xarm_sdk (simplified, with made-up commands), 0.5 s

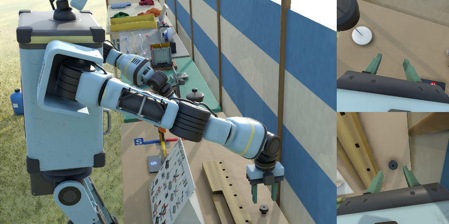R 541 -344 779, -1 0 -100, 99 -15 -1, 54. L 476 308 824, 49 -10 -87, -17 -98 2, 60. Base. Camera -43 -1413 1644, 23 88 -41, 96 -28 -7
right.set_servo_cartesian([541.5, -344.4, 778.8, -179.3, 0.4, 81.2])
right.set_gripper_position(418)
left.set_servo_cartesian([476.5, 307.6, 823.6, 178.8, -29.8, -9.3])
left.set_gripper_position(461)
base.move(0.0, 0.0, 0.0)

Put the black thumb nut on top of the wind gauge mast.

right.set_servo_cartesian([543.1, -343.0, 763.9, -179.4, 0.5, 81.6])
right.set_gripper_position(341)
left.set_servo_cartesian([476.4, 307.6, 823.3, 178.8, -29.7, -9.3])
